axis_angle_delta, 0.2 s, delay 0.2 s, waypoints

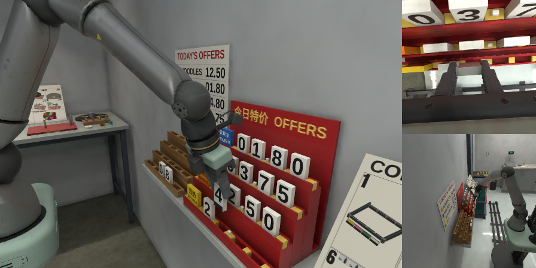R 483 -279 128, 34 1 -94, 2 -100 -1, 35. Base. Camera 184 -683 408, 50 82 -28, 85 -52 0

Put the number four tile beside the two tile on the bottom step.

position: 0.0 -0.7 -3.7; rotation: -0.54 -0.15 -0.83 0.9; gripper: 2.6
base: 0.0 0.0 0.0
